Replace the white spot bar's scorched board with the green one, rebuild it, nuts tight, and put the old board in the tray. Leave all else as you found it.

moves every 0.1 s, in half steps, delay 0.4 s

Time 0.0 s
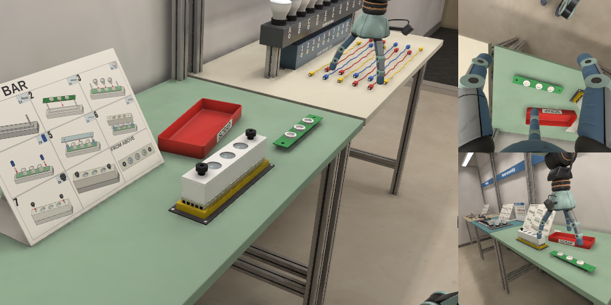C526 R594610602500600499431500427142t500418647i571541647m429541647e649509547

hold
B501501501
B502504502
B503508504
B505513505
B508517507
B509521509
B511524511
B512527513
B513530514
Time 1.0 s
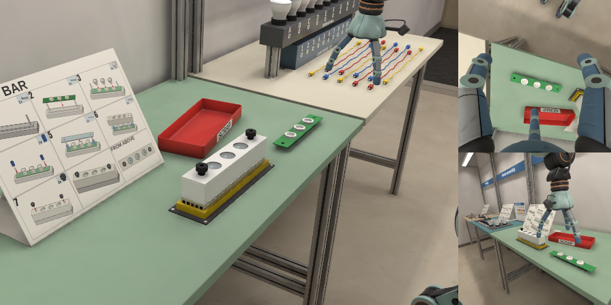C526 R590610600500600499432499426142t500418647i571541647m429541647e646509545

B514532515
B515534516
B515536517
B516538517
B517539517
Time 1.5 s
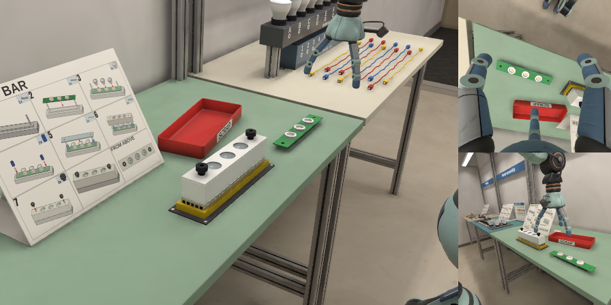C526 R574610591500600499435499424142t500418647i571541647m429541647e631509538

B517539518
B517539518
B516538517
B516536516
B515535516
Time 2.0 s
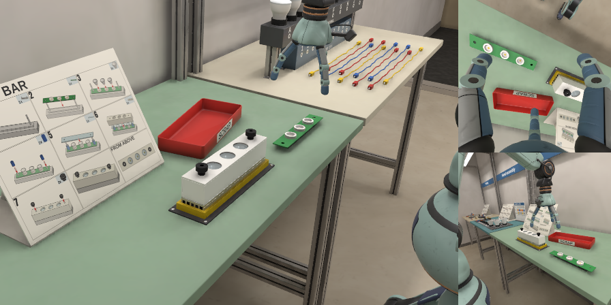C526 R551610576500600499440500420142t500418647i571541647m429541647e612509527

B514533515
B513530514
B512527513
B511525512
B510521510
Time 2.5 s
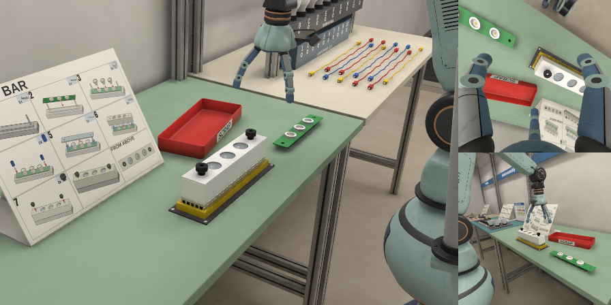C526 R528610559500600499446500416142t500418647i571541647m429541647e592509515

B508518508
B506514506
B504510504
B502505503
hold
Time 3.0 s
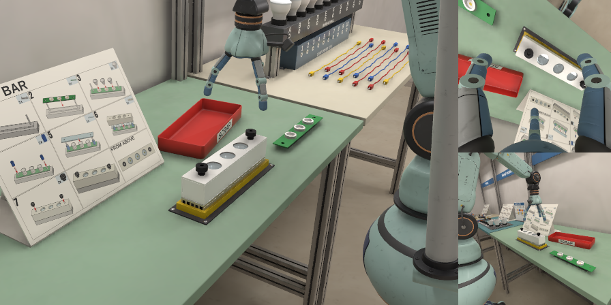C526 R512610546500600499450500414142t500418647i571541647m429541647e578509505

hold
hold
hold
hold
hold
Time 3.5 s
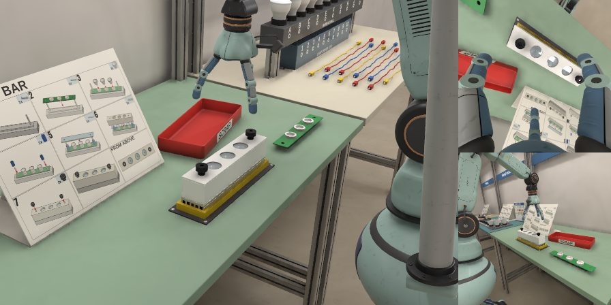C526 R507610542500600499451500413142t500418647i571541647m429541647e574509502

hold
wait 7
R498502493500546500500t500509500i492495500m508495500
R494504485500592500500t500512500i490494500m510494500
R490506477500608500500t500511500i490495500m510495500
R488506470499610502500t500508499i491495499m509495499
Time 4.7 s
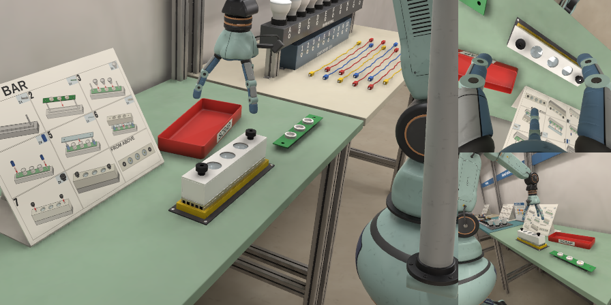C526 R507610542500600499451499413142t500418647i571541647m429541647e574509502

R485508463499608502500t500506500i491495500m509495500
R483510457500610500500t500505500i491494500m509494500
R480512454500612500500t500506500i490494500m510494500
R478512453499610502500t500507500i490494500m510494500
R479512451499610502500t500508500i490495500m510495500
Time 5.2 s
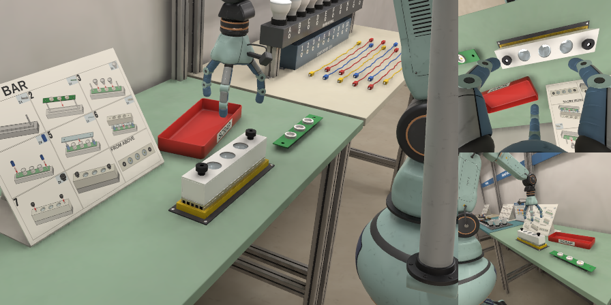C526 R505611537500600499402499478118t500432647i558533647m442533647e574509501

R482512451499608502500t500508500i490494500m510494500
R479514451499608502500t500508500i490494500m510494500
R479516451499610502500t500508500i490494500m510494500
R481516455499610502500t500509500i489494500m511494500
R485516461499610502500t500511500i489494500m511494500
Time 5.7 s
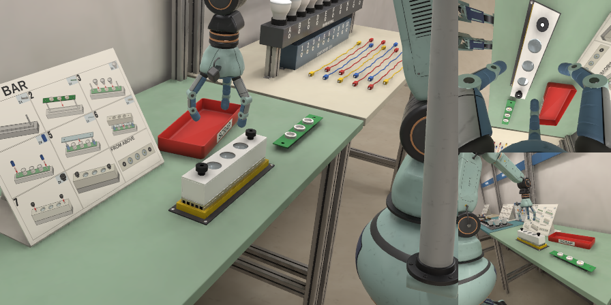C526 R500614524500600500431500572090t500442647i544525647m456525647e572510500

R487516467499608502500t500512500i491495500m509495500
R488518473499610502500t500512500i495497500m505497500
R490518480499612502500t500512500i497498500m503498500
R495516486499610502500t500504499i493496498m507496498
R496514492499610502500t500518494i475486488m525486488
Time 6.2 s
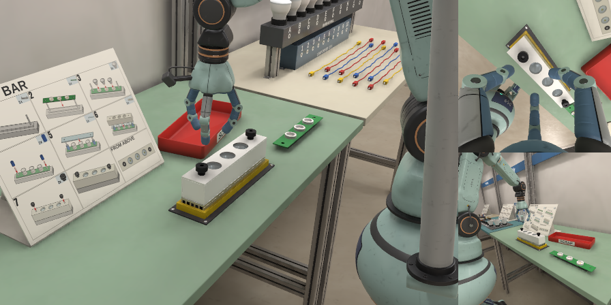C526 R495618512500600501525499597057t500456647i529517647m471517647e568511498

R498510496499602502500t500506499i494496498m506496498
R498506499500564500500t500519494i482490490m518490490
Rt500495503i514508506m486508506
R500500500
hold
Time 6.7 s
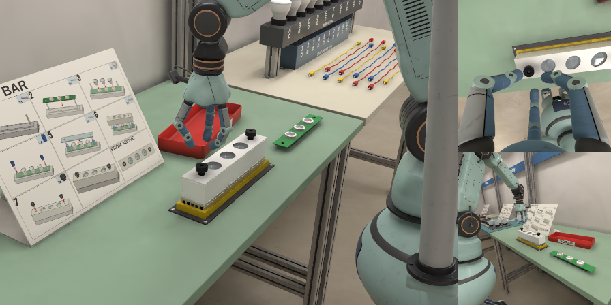C526 R493623508500600500596500529021t500474644i513508642m487508642e565512498

hold
hold
hold
R496514492
R494528485
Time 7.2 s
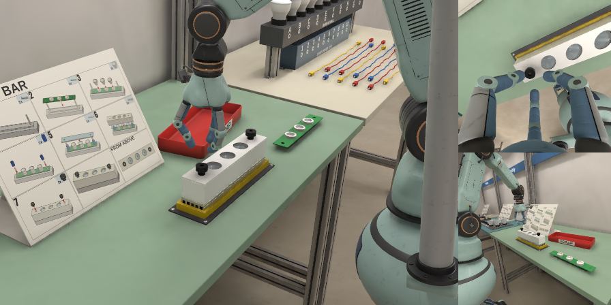C526 R493623508500600500599500510037t500472646i522513646m478513646e564512498

R493534487
R496536489499498502500
R498534493
R501528498
R500524500
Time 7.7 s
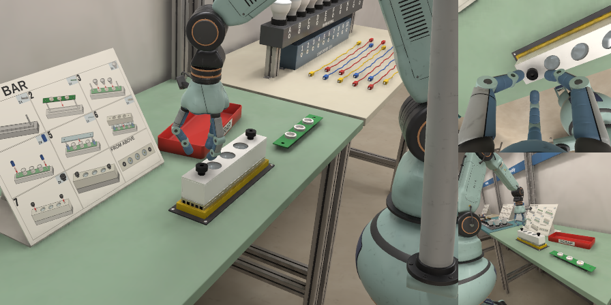C526 R492627506500600500599500510039t500472647i524514647m476514647e562513498

R500520500
R500514500
hold
hold
Rt500506500i495497500m505497500
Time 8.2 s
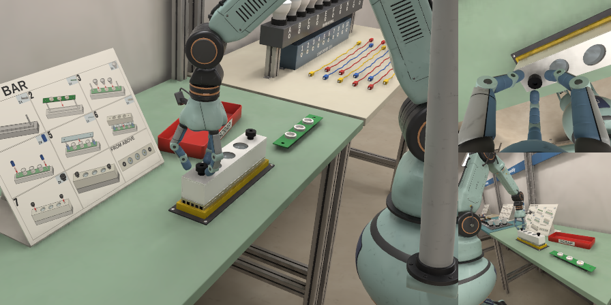C526 R492635505500600500599500511039t500472647i524514647m476514647e558515498

Rt500512500i489494500m511494500
Rt500512500i489494500m511494500
Rt500512500i489494500m511494500
Rt500502498i496497497m504497497
Rt500506496i490494493m511494493
Rt500511493i484491489m517490489
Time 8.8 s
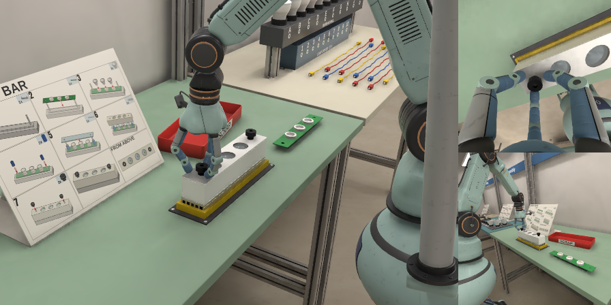C526 R492636505499600500599501511031t500477647i520512647m480512647e557516498

Rt500512494
hold
hold
hold
hold
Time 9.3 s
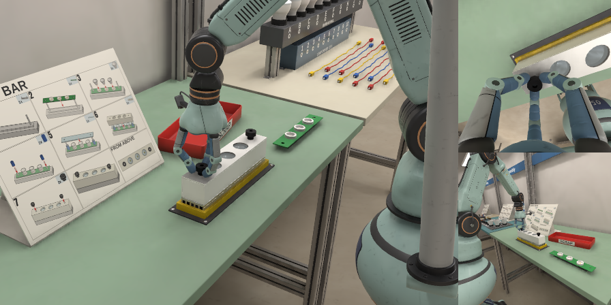C526 R492636505500600500599500511019t500483646i516508646m484509647e557516498

R500496500
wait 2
R500496500500458500500t500512494i482492490m518490489
R500496500501414498500t500513493i481491489m519489488
R500496500501396498500t500514493m520489488
R500496500500396500500
R500496500500396500500i482490489
R500496500500396500500m521490487
R500496500500396500500
R502496501500396500500
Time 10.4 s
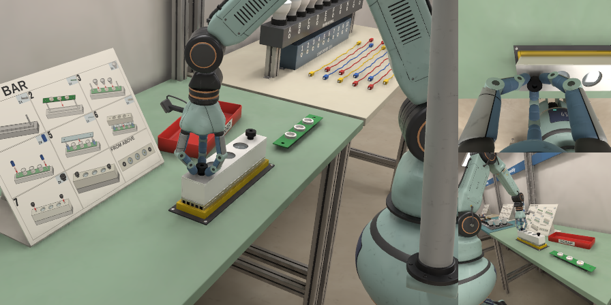C526 R492636505500600500582500558019t500483646i515509646m484508647e556516498

R502496501501396498500
R502496501501394498500
R500496500500396500500
R500496500500396500500
R499496502500394500500
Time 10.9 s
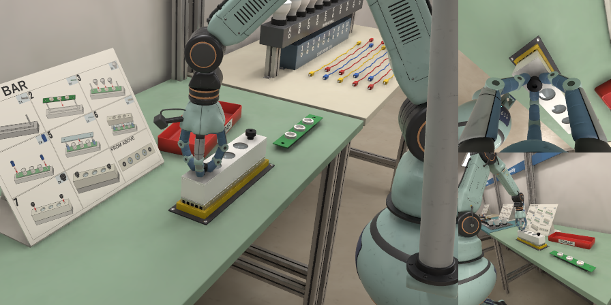C526 R492636505500600500498500600019t500483646i515508646m484509646e556516498

R499496502500396500500
R499496502500398500500
R499496502501396498500
R499496502501396498500
R500496500500394500500
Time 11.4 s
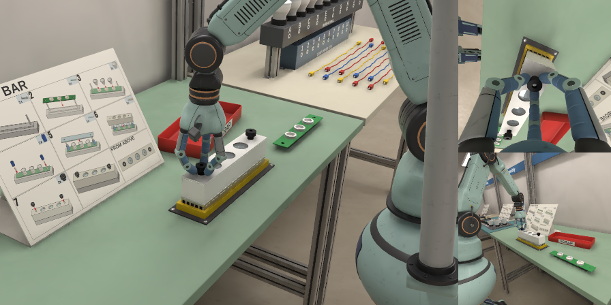C526 R492636505500600500416500554019t500483646i515508646m484509646e556516498

R500496500500394500500
R497496500502396501500
R497496500500398500500
R498496499500396500500i481492489
R498496499500396500500
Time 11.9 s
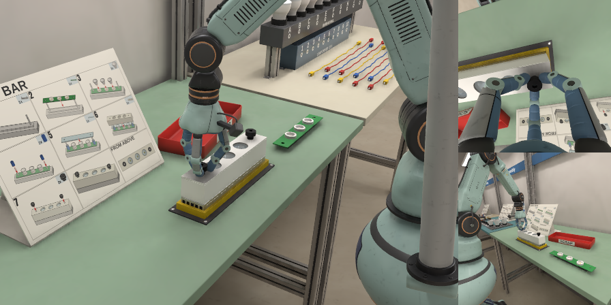C526 R492636505501600500408500461019t500483646i515508646m484509646e556516498

R498496499500394500500
R498496499500396500500
R498496499502396501500
R498496499502396501500
R500496500500396500500
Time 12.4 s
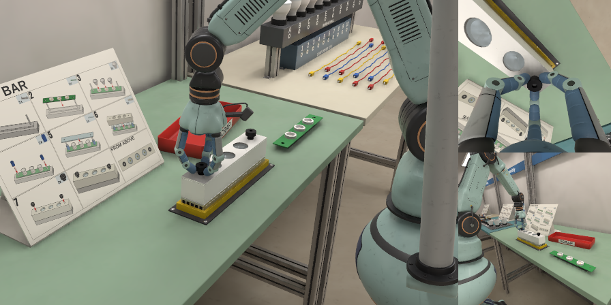C526 R492636505500600500481500402019t500483646i515508646m485509646e556516498

R500496500500396500500
R500496500500402500500
R500496500500440500500
R500496500500478500500
hold
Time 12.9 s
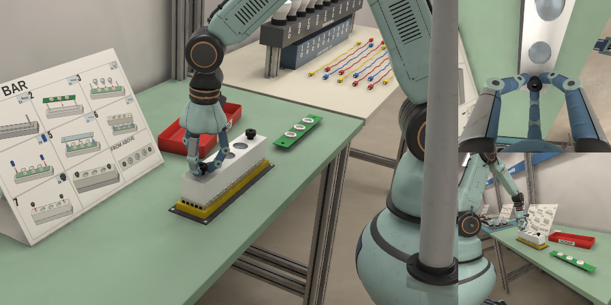C526 R492636505500600500570500429019t500483646i515508646m484509646e557516498

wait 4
R501494498
hold
hold
hold
R500496500500496500500t500507497i490496496m511494495
R500494500500494500500t500499500i499500500m501500500
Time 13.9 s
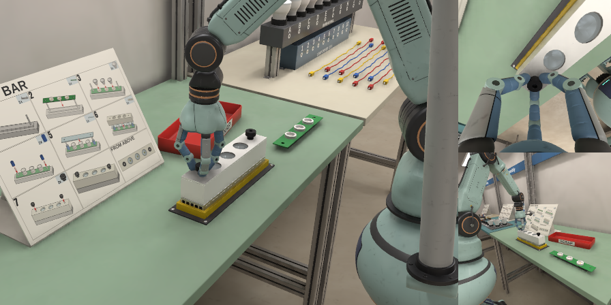C526 R492636505500600500595500468019t500483646i515509646m484509646e557516498

R500494500500498500500t500498500i502501500m498501500
R500496500500512500500t500496500i504502500m497502500
R502498501500550500500t500496500i503501499m497502499
R502500501500590500500t500498500
R501502498500608500500t500498500i502501500
R501502498500612500500
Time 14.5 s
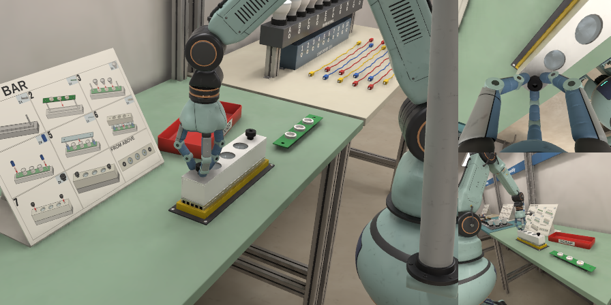C526 R492635505500600500595500470022t500481646i516510647m483510647e557516498

R500500500500612500500
R500500500500612500500t500499500i501501500
R500500500499612502500
R500500500499610502500
R500500500500610500500
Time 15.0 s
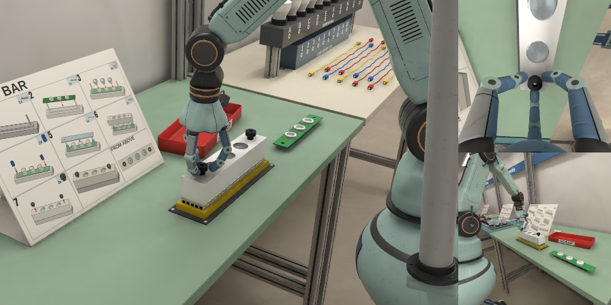C526 R492635505500600500547500412029t500478646i520511646m480512646e557515498

R500500500498610499500
R500500500499612502500
R500500500499612502500
R500500500500612500500
R500500500500610500500
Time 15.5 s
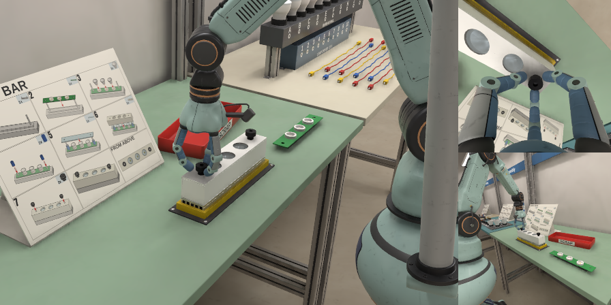C526 R492635505500600501448501415031t500477646i521512646m480512646e557516498

R500500500499612502500
R500500500499612502500
R500500500500612500500
R500500500500612500500
R500500500499610502500
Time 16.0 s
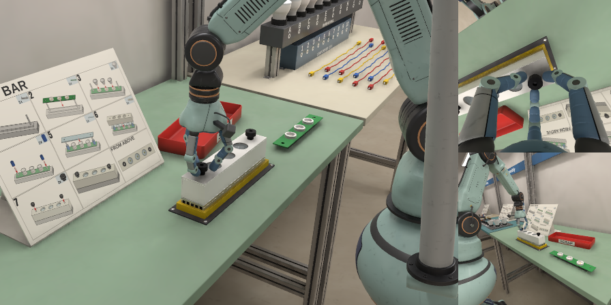C526 R492635505500600501400500501031t500477646i521512646m480512646e557516498

R500500500499610502500
R500500500499612502500
R500500500500612500500
R500500500500610500500
R500500500500612500500
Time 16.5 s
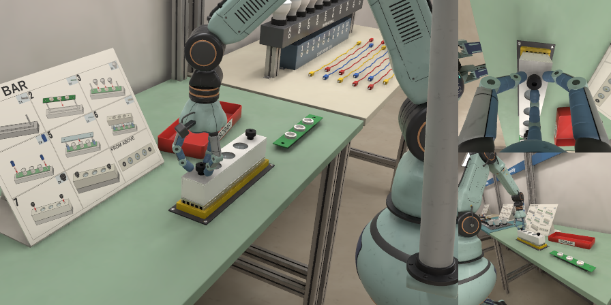C526 R492635505500600500450500587031t500477646i521512646m480512646e557516498

R500500500500610500500
R500500500499610502500
R500500500499610502500
R500500500500604500500t500505500i495497500m505497500
R500500500500564500500t500511500i490494500m510494500
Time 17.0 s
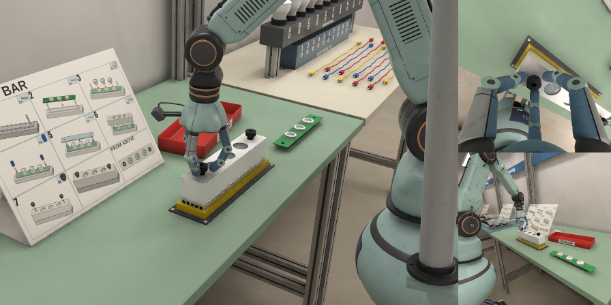C526 R492635505500600500550500586031t500477646i521512646m480512646e557516498

R500500500500514500500i490494500
R500500500500456500500t500499500i499500499m501499499
R500500500501410498500t500502497i495497496m506496495
R500502500501392498500t500507494i490493492m513493491
R500500500500388500500t500511494i487491491m515492491
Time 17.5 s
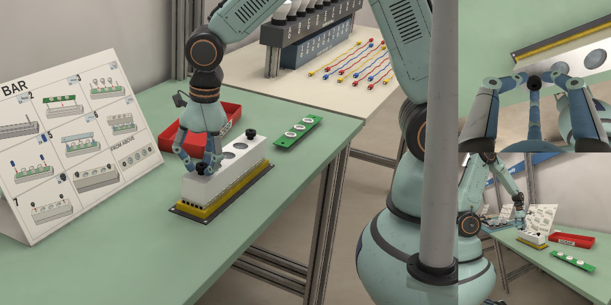C526 R492635505500600499599500514023t500481646i517510647m482510647e557516498

R500498500500388500500i488491493
R500498500500388500500i489492493m513493493
R500498500500388500500
R500498500500388500500i489492493
R500498500500388500500
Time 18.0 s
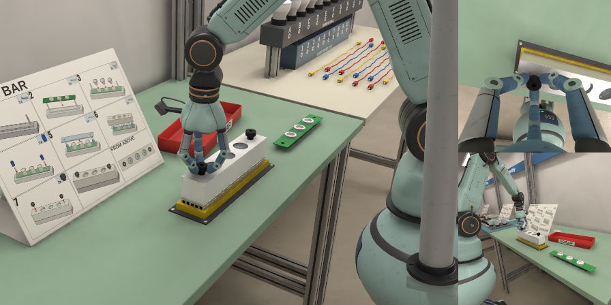C526 R492635505500600500564500577020t500481645i515509645m484508646e557516498

R502498501500390500500
R502498501501390498500
R502498501501386498500
R502498501500388500500
R502498501500390500500
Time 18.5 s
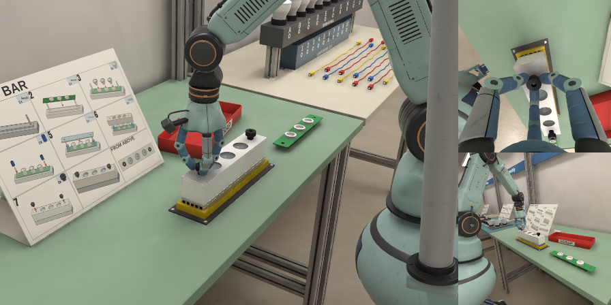C526 R492635505500600500465500594019t500481645i515509645m485508645e557516498

R502498501500388500500
R502498501501390498500i488491493m511492493
R502498501501388498500
R500498500500388500500
R499498502500388500500
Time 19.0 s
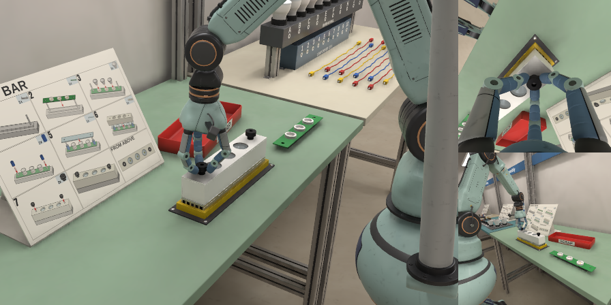C526 R492635505500600500402500517020t500481645i516509645m485509645e557516498

R500498503500390500500
R502498501501388498500
R500498500502390501500
R499498502500388500500
R499496502500390500500
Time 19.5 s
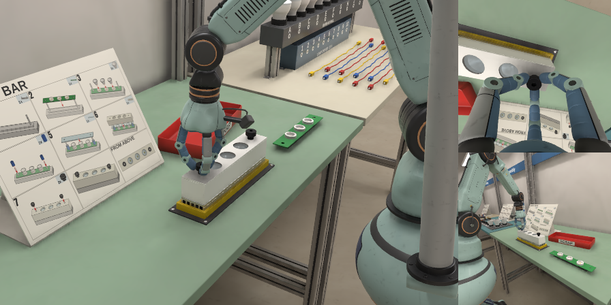C526 R492635505500600500435500424019t500482645i516509645m485509645e557516498

R499498502500388500500
R499498502502390501500
R499498502502388501500i489490493m511492494
R498498499500396500500
R498498499500434500500
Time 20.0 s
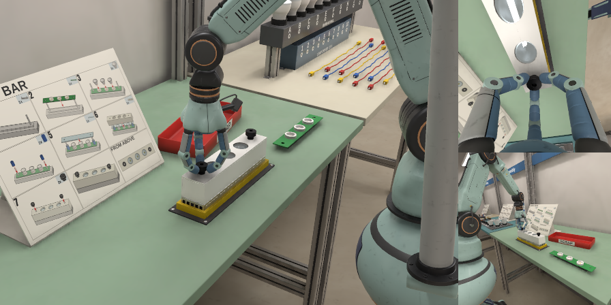C526 R492635505500600500533500405020t500482645i516509645m485509645e557516498

R497498500500476500500
hold
hold
R498498499502496501500t500508496i491493495m508494495
R498498499502494501500t500503499i497498499m503498499
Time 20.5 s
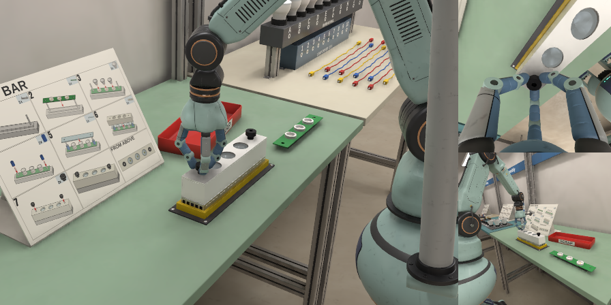C526 R492635505500600500594500466020t500482645i516508645m485509645e557515498

R498498499500500500500t500499500i501500500m499501500
R498498499500514500500t500497500i503501500m498501500
R498498499500552500500
R500500500499590502500
R500500500499608502500t500500499m499500500
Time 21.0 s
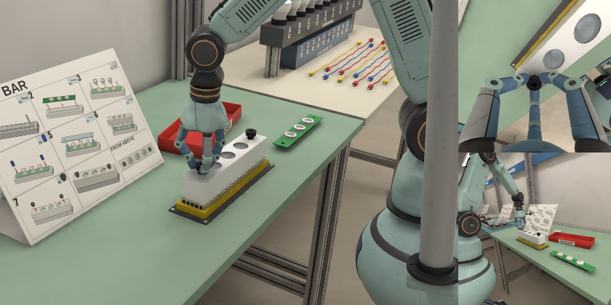C526 R492635505500600500596500471020t500481645i516509646m485509645e557515498

R500500500500612500500t500501500
R500500500500612500500t500499500i501501500m498501500
R500502500499610502500t500498501
R500500500499610502500t500498501i501502501m498501501
R500500500498610499500t500498501m498501501
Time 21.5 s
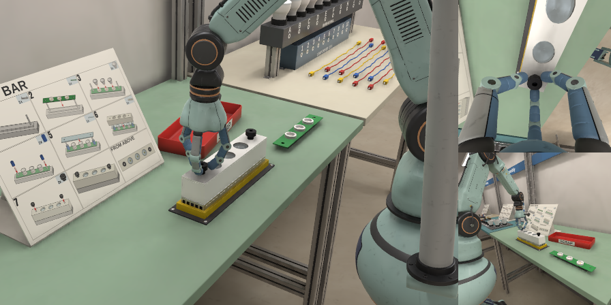C526 R492635505499600500565500424025t500479645i519509646m483510646e557515498

R500500500498612499500i501501501
R500502500500612500500i501501500
R500500500500612500500
R500500500499610502500
R500500500499612502500
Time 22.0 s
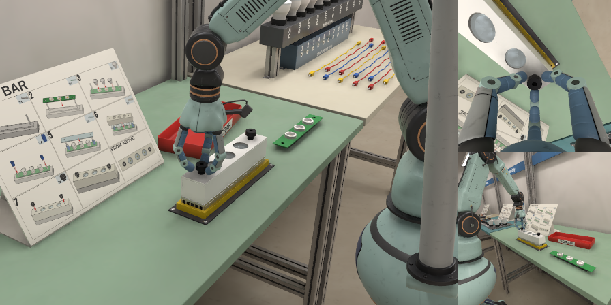C526 R492635505500600500467500406030t500477646i520511646m480511646e557515498

R500500500500610500500
R500500500500612500500
R500500500500612500500
R500500500499610502500
R500500500499612502500
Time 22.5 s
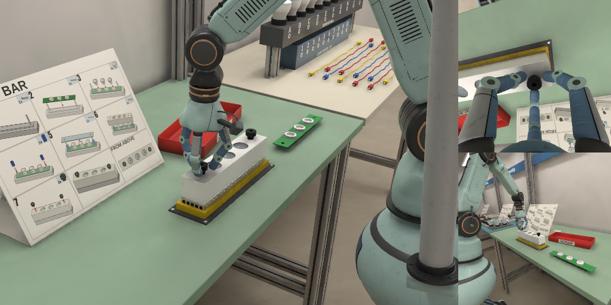C526 R492635505500600500402500481031t500476646i521512646m480512646e557515498

R500500500500614500500
R500500500500610500500
R500500500499610502500
R500500500499610502500
R500500500500612500500
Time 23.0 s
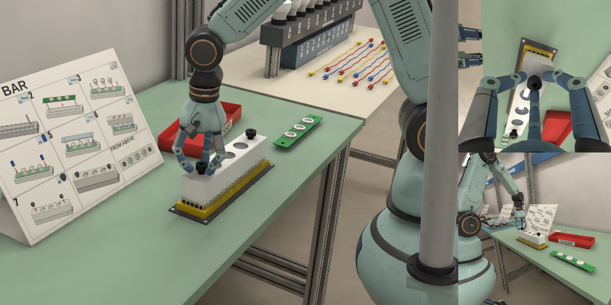C526 R492635505500600500434500575031t500476646i521512646m480512646e557516498

R500500500500610500500
R500500500500612500500
R502500501500610500500
R500502500500612500500
R500500500500604500500t500505500i496497500m505497500
